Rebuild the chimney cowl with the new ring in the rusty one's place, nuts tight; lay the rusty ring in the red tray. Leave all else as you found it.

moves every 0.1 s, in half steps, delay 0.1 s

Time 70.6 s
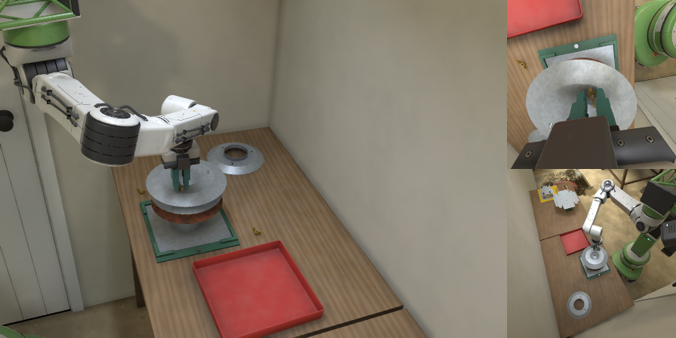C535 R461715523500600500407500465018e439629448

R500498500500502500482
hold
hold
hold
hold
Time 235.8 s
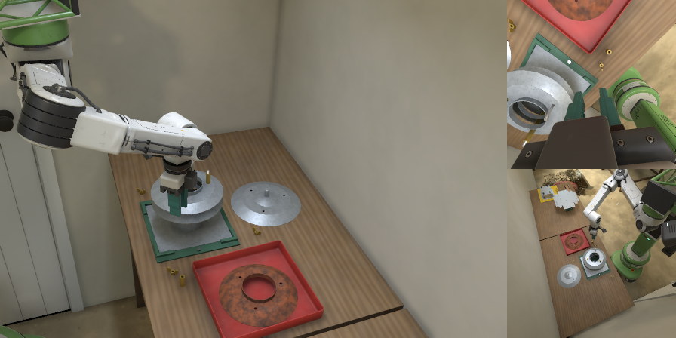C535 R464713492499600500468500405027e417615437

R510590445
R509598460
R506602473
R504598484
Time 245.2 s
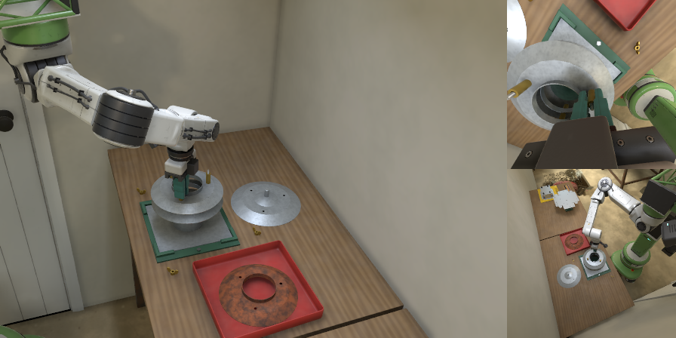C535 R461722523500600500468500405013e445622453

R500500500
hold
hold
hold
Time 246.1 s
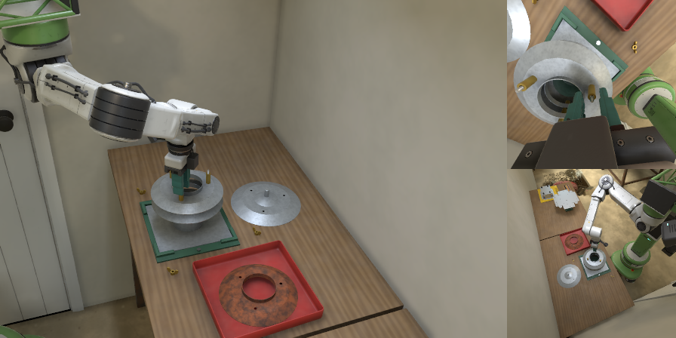C535 R461716523500600500468500405027e444619453

R543460531
R567476548
R583490560
R586496564
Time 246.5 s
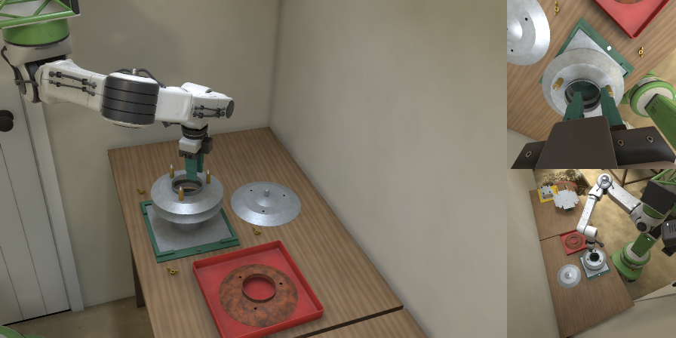C535 R470709529500600500468500405030e448614458

R588500563
R588500563
R588502563
R586506564
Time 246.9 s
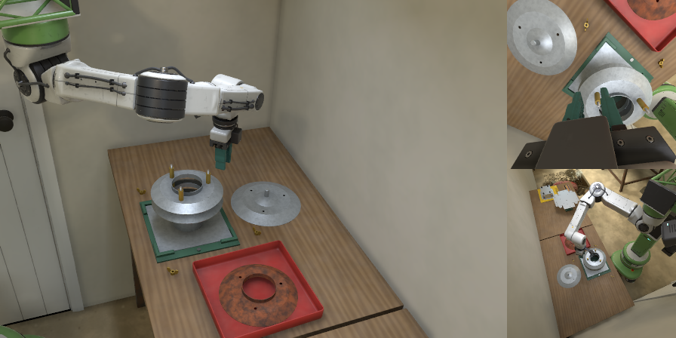C535 R489708543499600500468499405030e460619472

R586514562
R586522562
R582538556
R575554552
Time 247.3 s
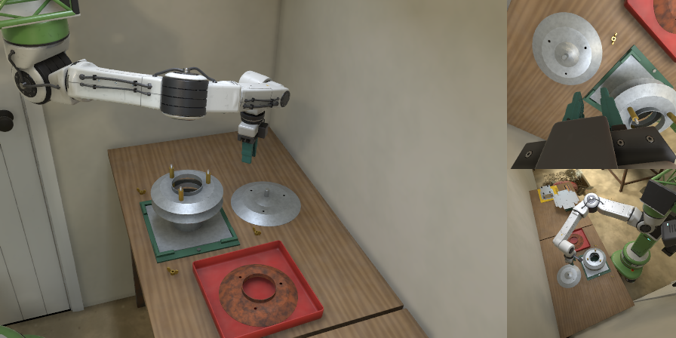C535 R510712558499600500468499405030e469626489

R564572545
R551584537
R537594524
R523596514
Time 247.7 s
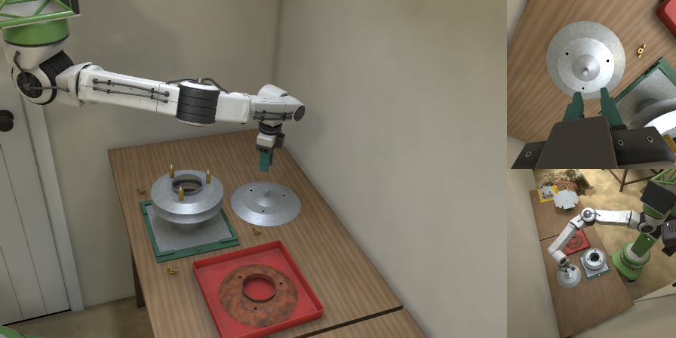C535 R522728567499600500468499405030e474640505

R512580507
R504558501
R502530499
hold
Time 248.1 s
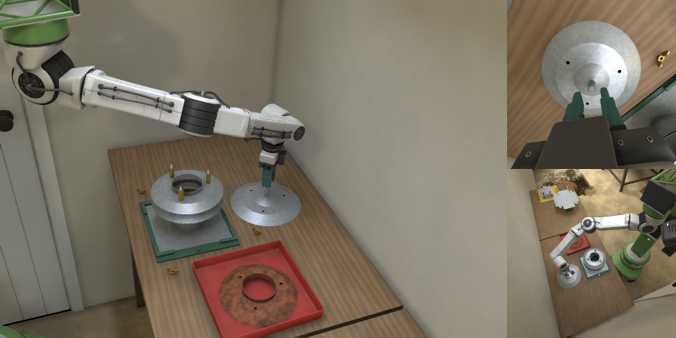C535 R525742569499600500468500405030e474651513

hold
hold
R499514498
R499530498
R498538501
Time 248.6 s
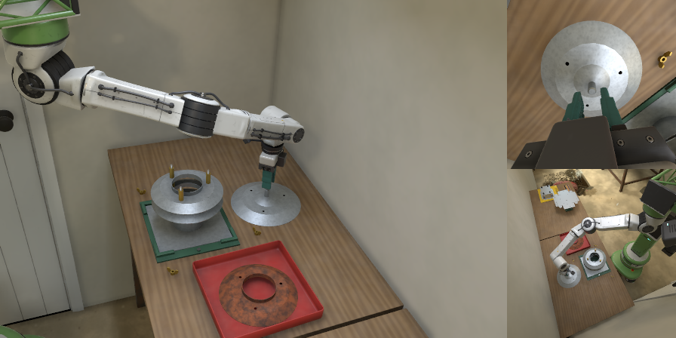C535 R525745569500600500468500405030e474653513

R498536501
R500532500
R500528500
R500518500
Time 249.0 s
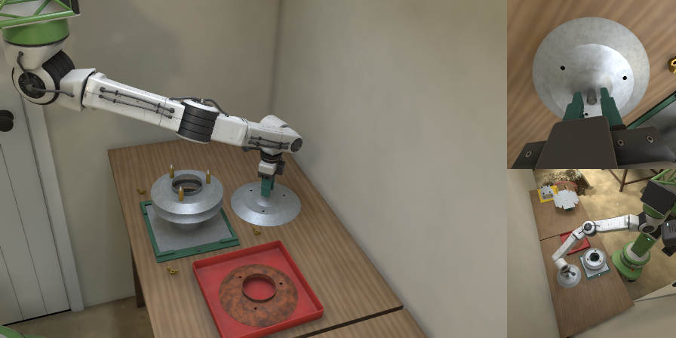C535 R524752569500600500468500405030e473658516

hold
hold
R498498501500502500470
hold
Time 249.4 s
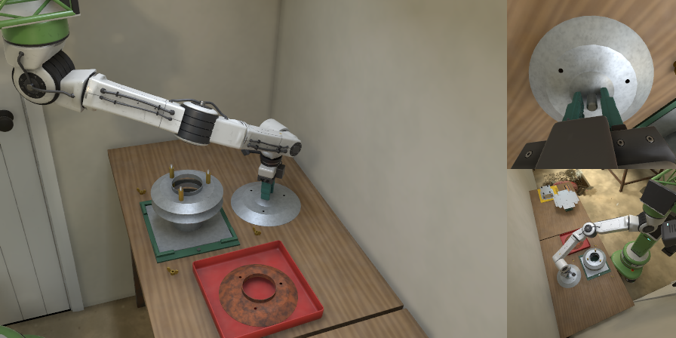C535 R525755569500600500468500405030e472660517

hold
hold
hold
hold
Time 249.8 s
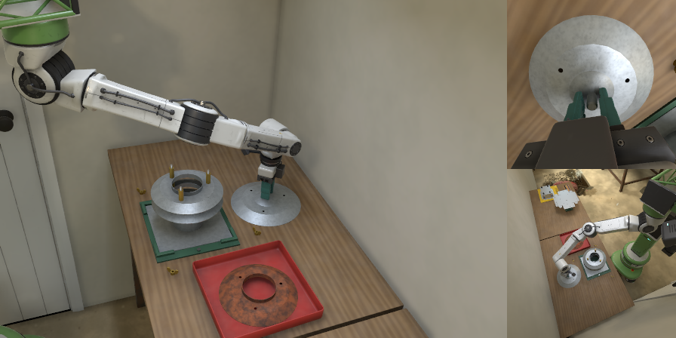C535 R524755569500600500467500405027e472660517

hold
hold
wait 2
R500476500
R500450500
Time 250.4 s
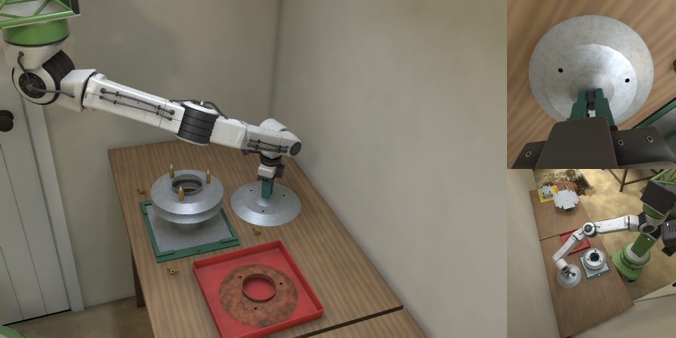C535 R524755569500600500467500405015e472660517

R502422499
R499406498
R495396497
R490392495
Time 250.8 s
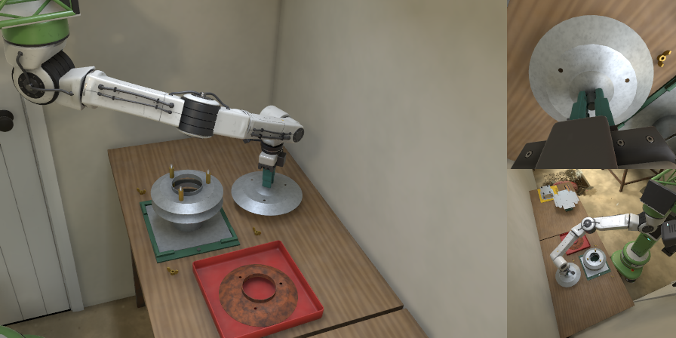C535 R524744569500600500467500405015e474650512

R483392493
R476394489
R461400481
R448408474
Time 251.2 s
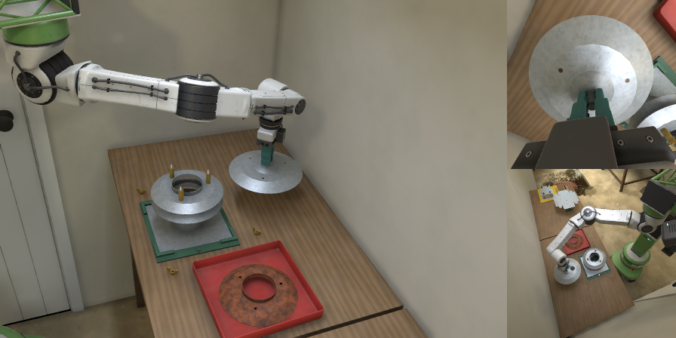C535 R522721567500600500467500405015e474635504

R431426467
R419444462
R409466457500500500500
R404484454
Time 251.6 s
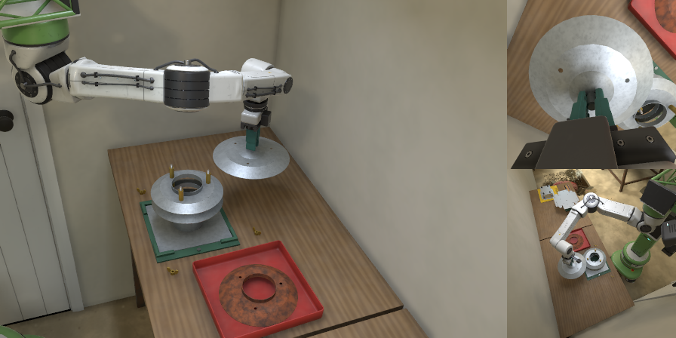C535 R507703560500600500467500405015e469622490

R402494455
R402496455
R404498452
R404500452
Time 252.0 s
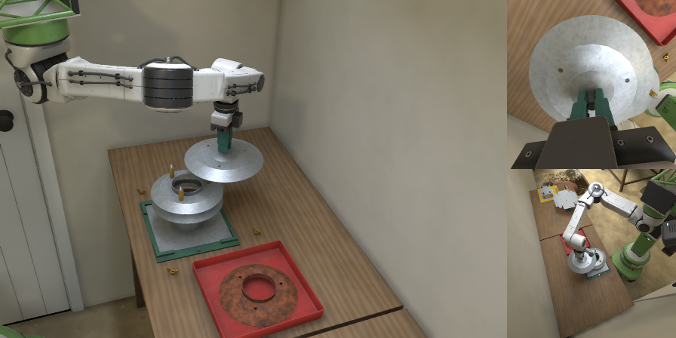C535 R487701550501600500467500405015e462615476

R407508455e461478453
R415516461
R442526474
R471532486
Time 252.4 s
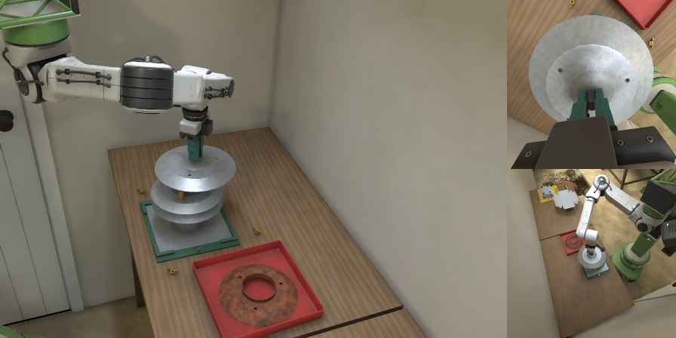C535 R467703540501600500467500405015e454611466

R490522495
hold
hold
hold
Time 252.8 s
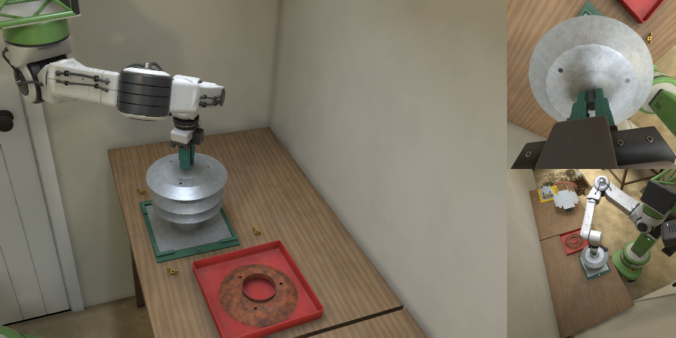C535 R463708538500600500467500405015e453614465

hold
R498502501
R498506501
R500508500
R500508500
R500508500
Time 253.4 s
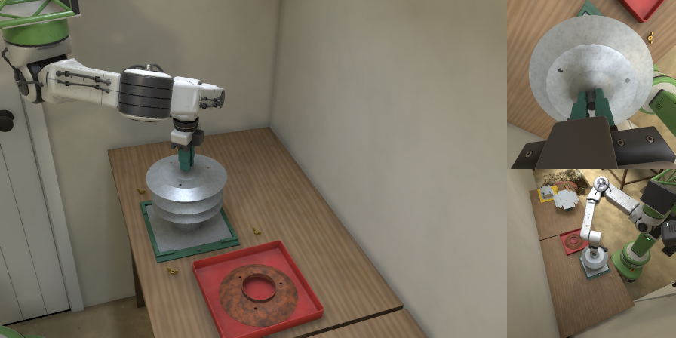C535 R463709538500600500467500405015e454615465

R500508500
R500508500
R498508501
R500506500
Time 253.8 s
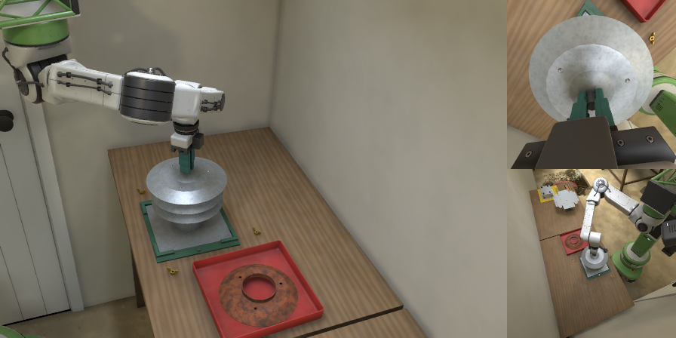C535 R463712538500600500467500405015e454617465

R500502500
R500500500
hold
hold
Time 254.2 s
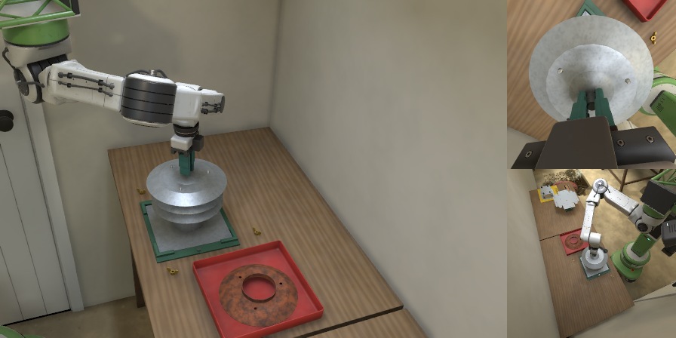C535 R463713538500600500467500405015e455618465

R500498500
R500502500500500500515
hold
hold
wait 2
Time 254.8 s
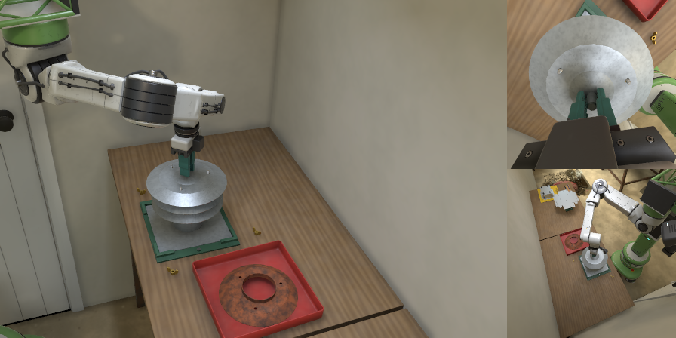C535 R463714539500600500467500405024e455618465

hold
hold
hold
R500478500
R502456499500502500488
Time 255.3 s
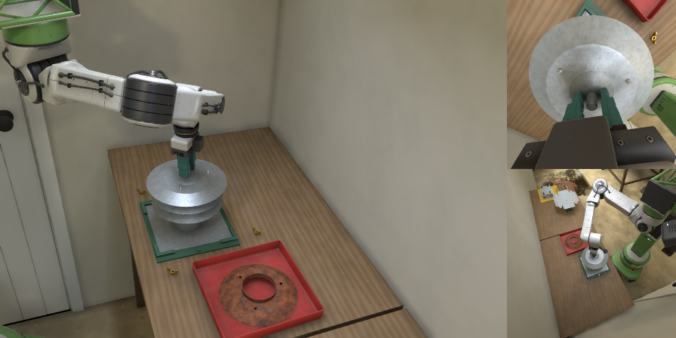C535 R463714539500600500467500405030e455618465

R511450496
R525458494500506500500
R558472491500510500500
R588486488500512500500
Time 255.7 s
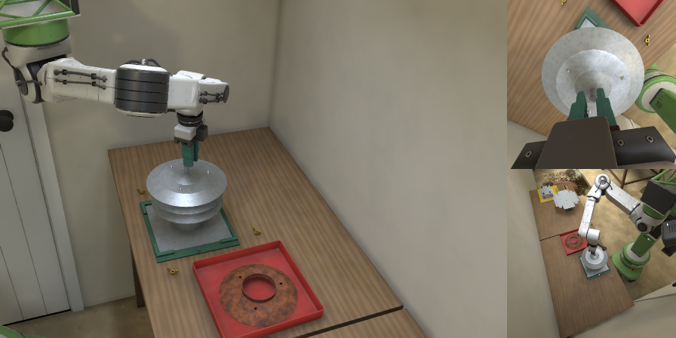C535 R468704538500600500464500407018e452612464

R604496485500514500500
R605502482500514500500
R605508482500514500500
R604516485500516500500
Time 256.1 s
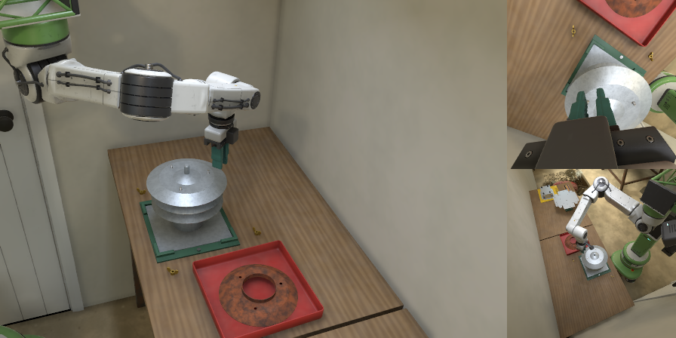C535 R487703535500600500456500410018e454615465

R596540485499518498500
R582564488499518498500
R564584489499516498500
R548596492501516498500
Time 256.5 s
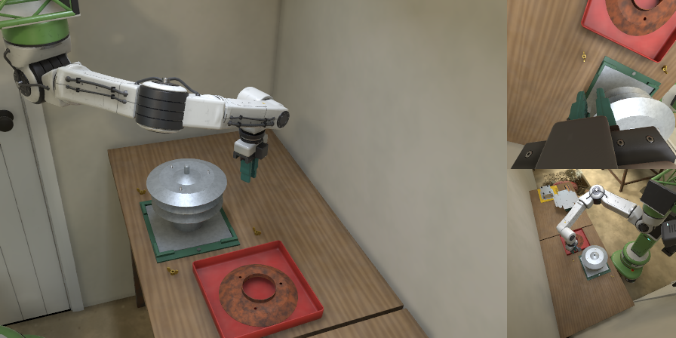C535 R507711532499600500445500416018e460624471

R532604494499514498500
R522608497499514498500
R515608500499514498500
R508600500500512500500
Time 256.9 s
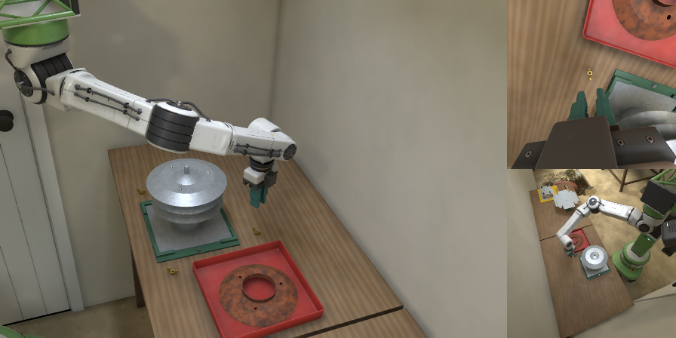C535 R515733531500600500436500423018e464639477

R502580501500508500500
R500556500501506498500
R500528500
R500508500
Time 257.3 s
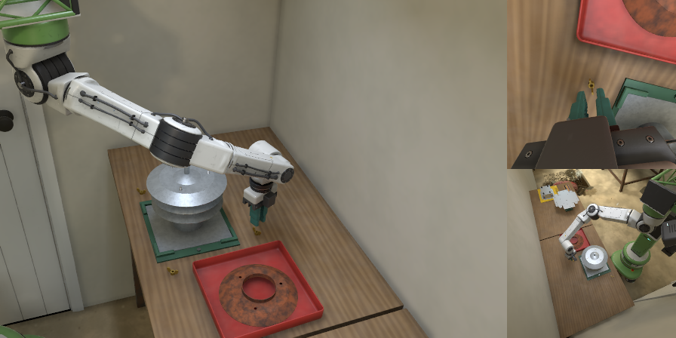C535 R517751531500600500431500428018e465651481

hold
hold
R500516500
R500534500
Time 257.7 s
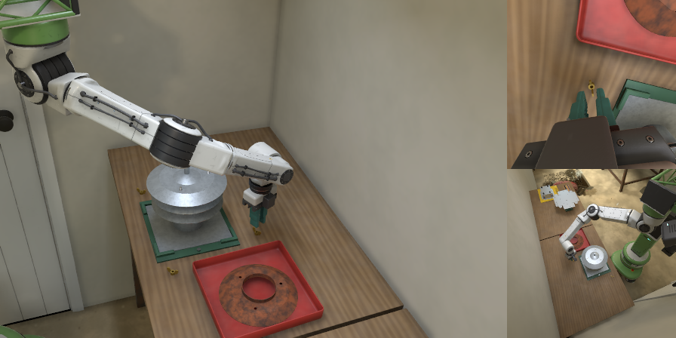C535 R517752531500600500431501428018e465652481

R498540501
R500534500
R500520500
R500506500
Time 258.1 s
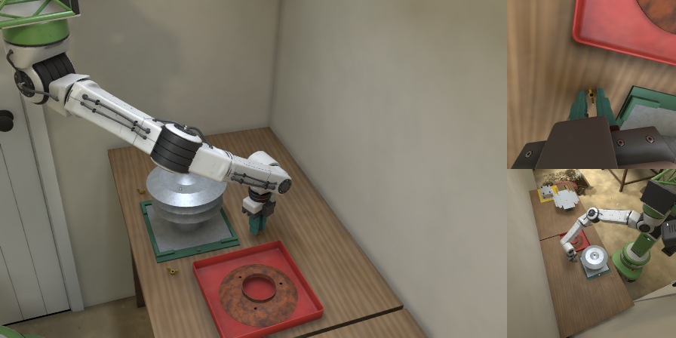C535 R517759531500600500431500428018e465657483

hold
R499500498498500501482
hold
hold
hold
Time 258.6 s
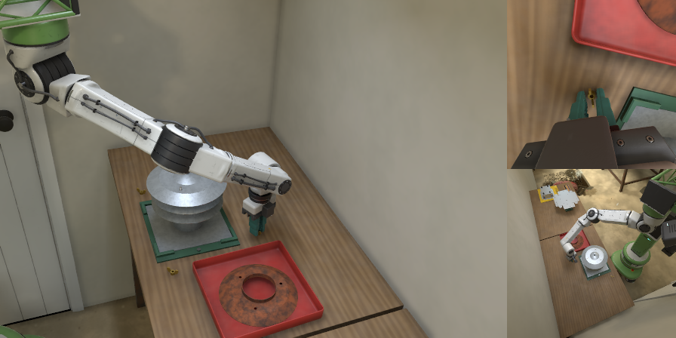C535 R517760531500600500431500428017e465658484

hold
hold
hold
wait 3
R500478500
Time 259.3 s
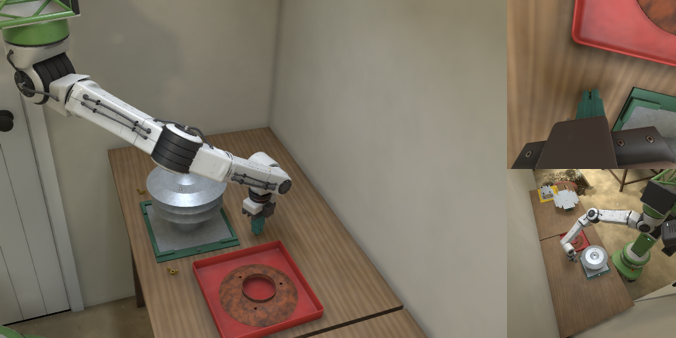C535 R517760531500600500431500428002e465658484

R500452500
R500430500500498500500
R498416501501496502500
R497404503501492502500
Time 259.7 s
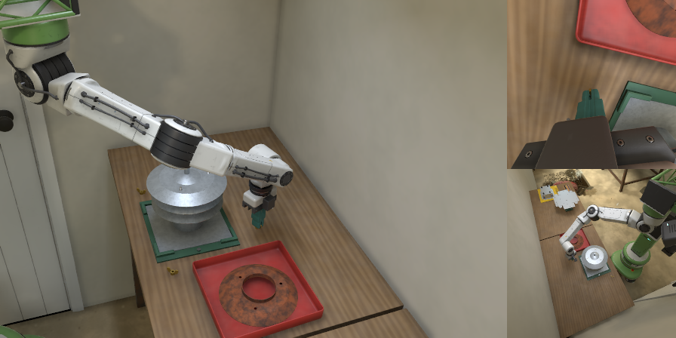C535 R517754531500600500431500428002e465651481

R493398504500488500500
R487398504500486500500
R481398506500484500500
R470402511501482502500
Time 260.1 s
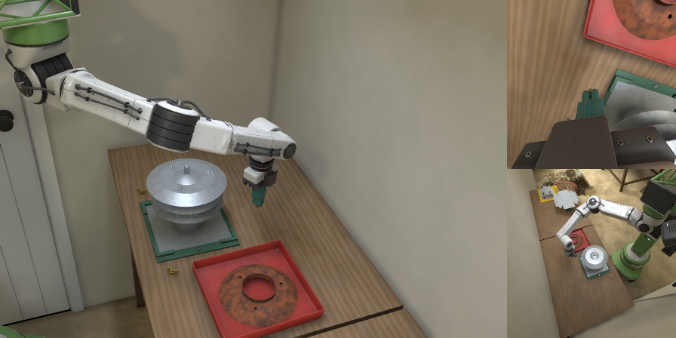C535 R515730531501600500437500422002e464637476

R459408515501480502500
R443420519501480502500
R428434526500480500500
R415458530500482500500
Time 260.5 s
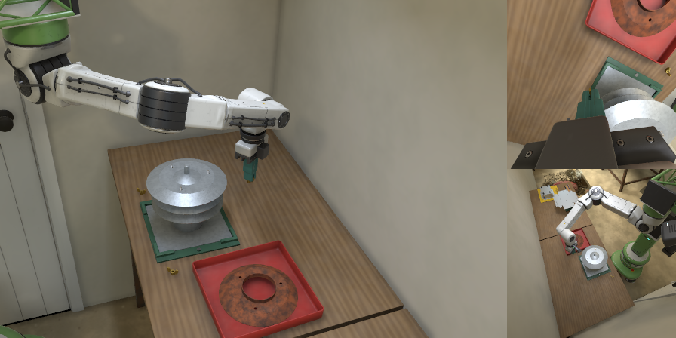C535 R508713534500600500447500415002e461623472

R408478534501482502500
R408498534501482502500
R414512533500484500500
R438524523500488500500
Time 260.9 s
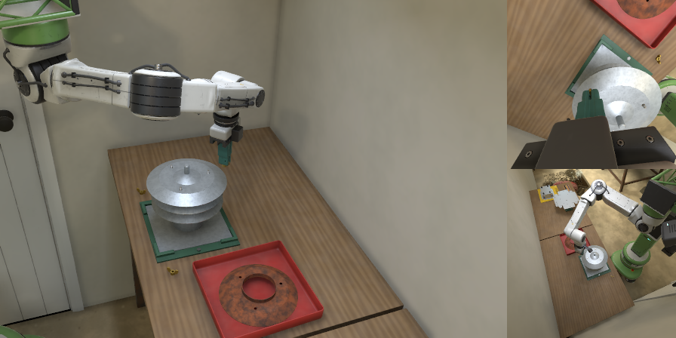C535 R487705541500600500461500408002e458616470

R466528512501492502500
R487520504501496502500
hold
hold
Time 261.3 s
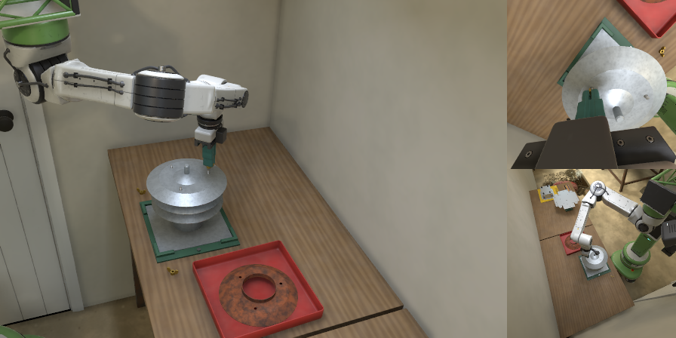C535 R478710544500600500467500405002e459618471

hold
R500502500
R500506500
R500508500500498500500
R498508501
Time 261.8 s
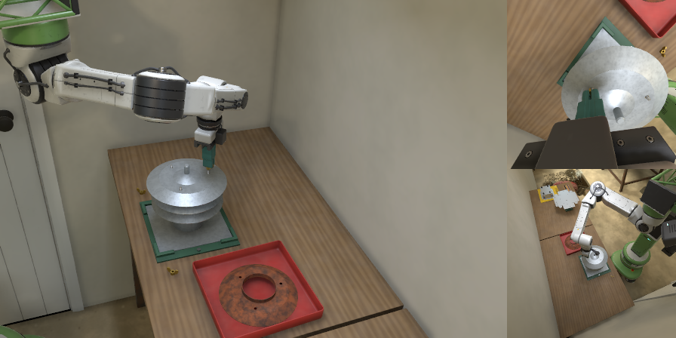C535 R478711544500600500468500405002e459619471

R498508501
R500508500
R500508500
R500508500
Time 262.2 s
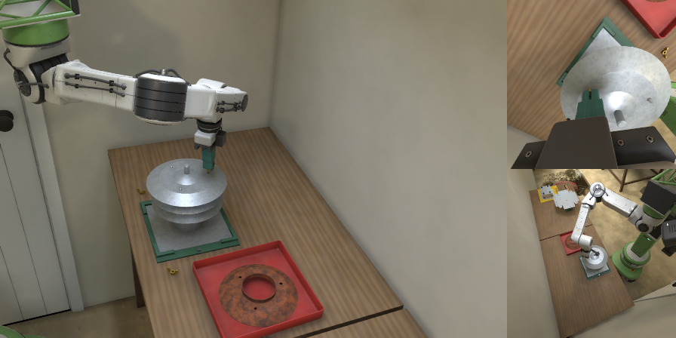C535 R478713544500600500468500405002e460620471

hold
R499502498
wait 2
R500500500500500500510
R500500500500500500507
hold
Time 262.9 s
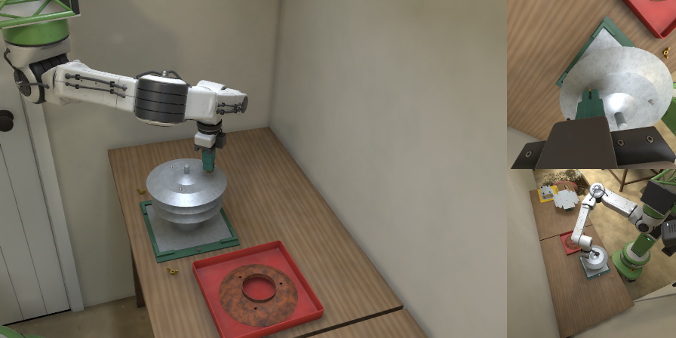C535 R478714544500600500468500405002e460621472

hold
hold
hold
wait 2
R500486500
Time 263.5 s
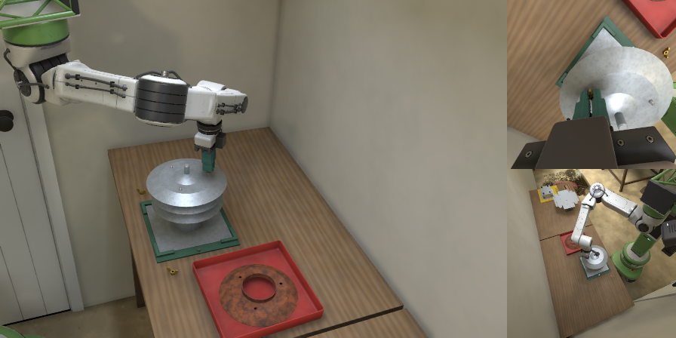C535 R478714544500600500468500405008e460621472

R499474496
R493478485
R488494474500500500492
R491510478
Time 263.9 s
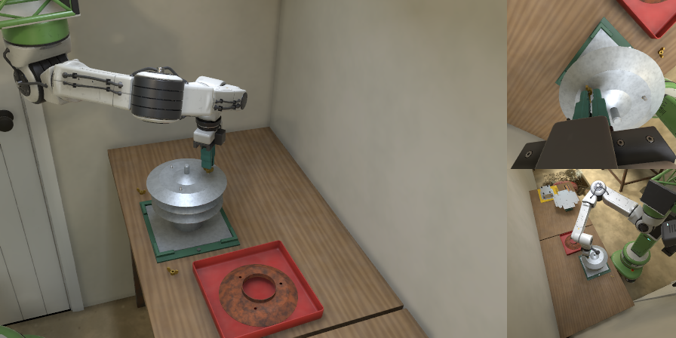C535 R477710542500600500468500405008e458618470

R493520490
R478518509
R466508525
R480502537
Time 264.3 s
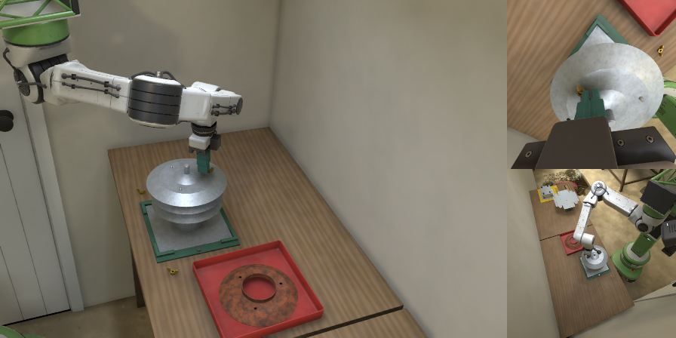C535 R475713541500600500468500405004e457620468

R504500541
R521500535500500500500
R532500524
R539500505
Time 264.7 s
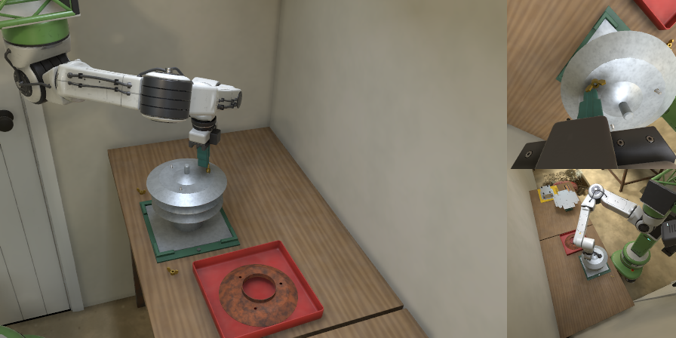C535 R475714549500600500468499405000e462620475

R543498491
R540498479
R529500470
R510500464
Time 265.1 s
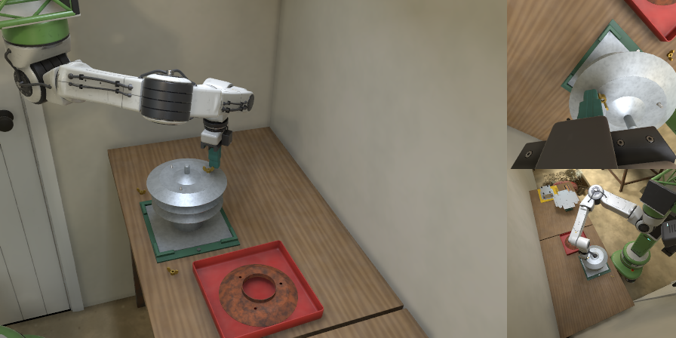C535 R482714548500600500468500405000e462622475

R494500460
R479500465
R466500477
R459500496
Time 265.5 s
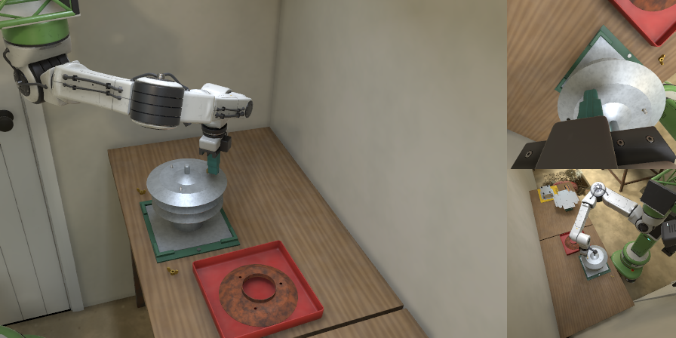C535 R481714540500600500468500405000e458621469

R457500509
R460500521
R471498528
R490498535
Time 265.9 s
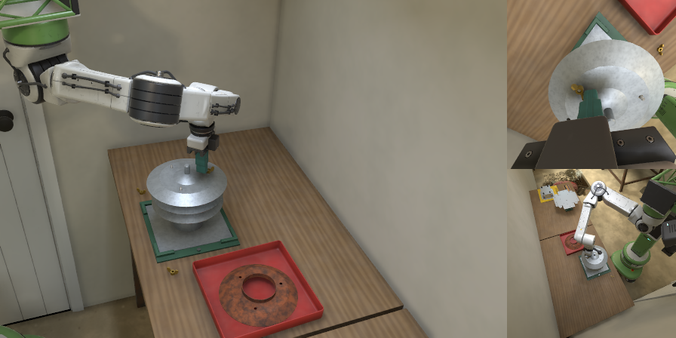C535 R473714542500600500468500405000e458620469

R506500540
R521500535
R532500524
R539498505
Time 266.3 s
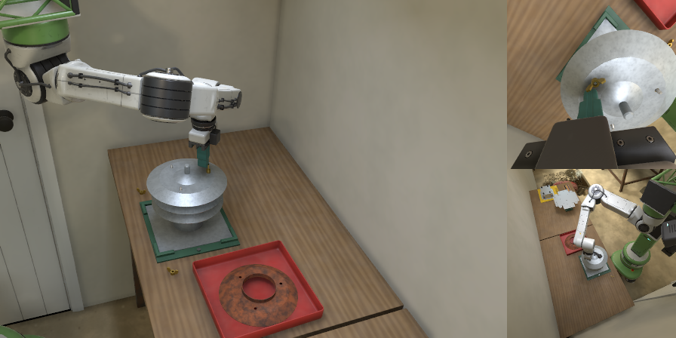C535 R475714549500600499468499405000e462621475

R543500491
R542500479
R530500470
R510500464
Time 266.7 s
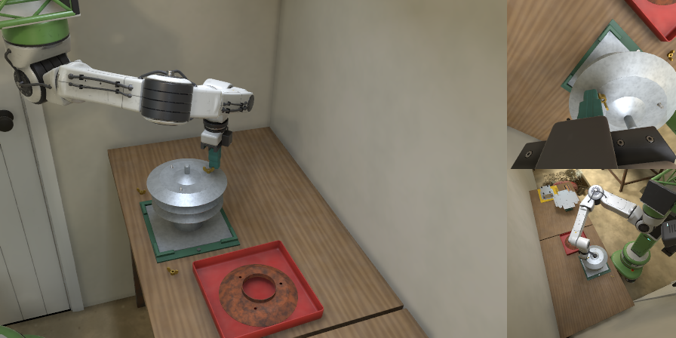C535 R482714547500600500468500405000e462622475

R492500461
R478500463
R468500476
R461500495
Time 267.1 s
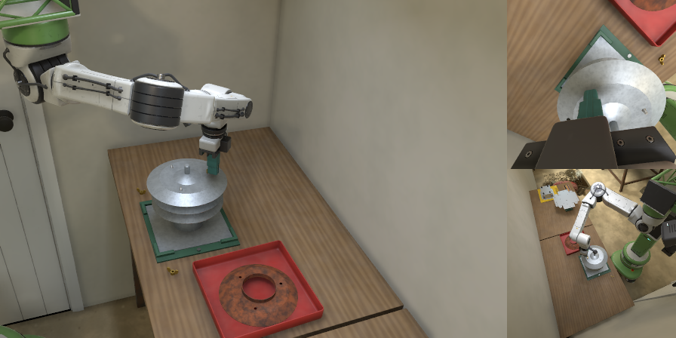C535 R482714540500600500468500405000e458621469

R457498511
R458498521
R469500528
R490500535
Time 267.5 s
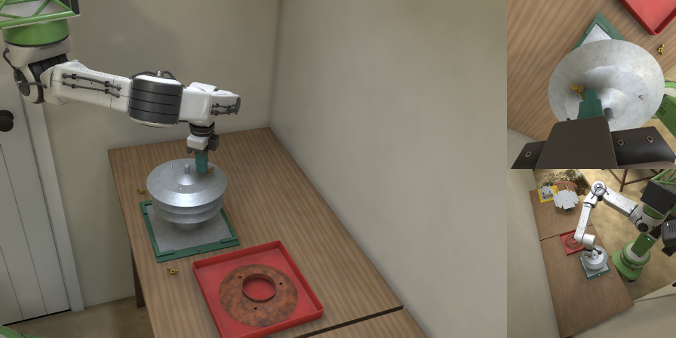C535 R474714541500600500468500405000e458620469

R508500539
R521500535
R532500524
R539498505
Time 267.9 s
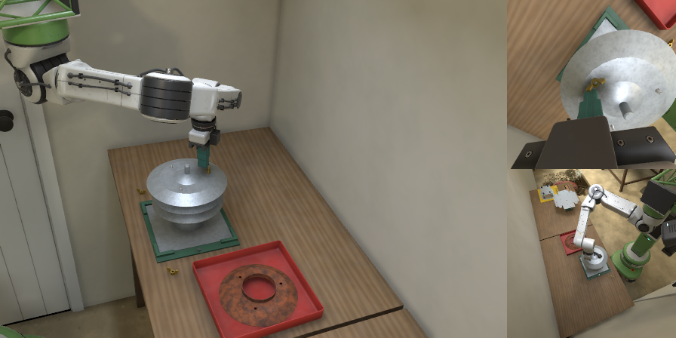C535 R475714549500600500468500405000e462621475

R543498491
R542500479
R529500470
R510500464
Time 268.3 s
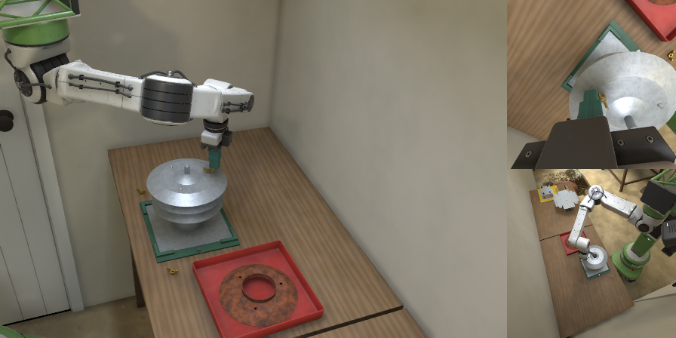C535 R483714547500600500468500405000e462622475

R494500460
R478500463
R466500477
R459500496
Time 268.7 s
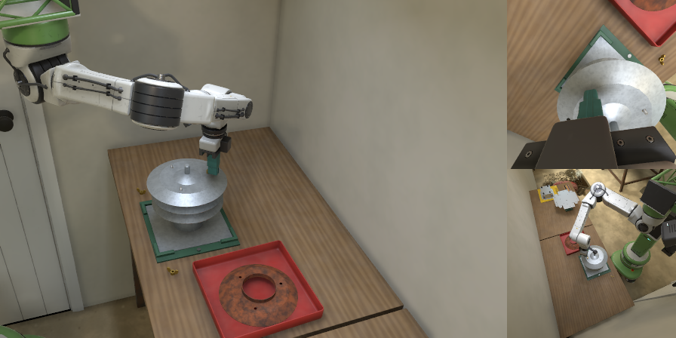C535 R481714539500600500468500405000e458621469

R459500508
R460498521
R471498528
R488500537
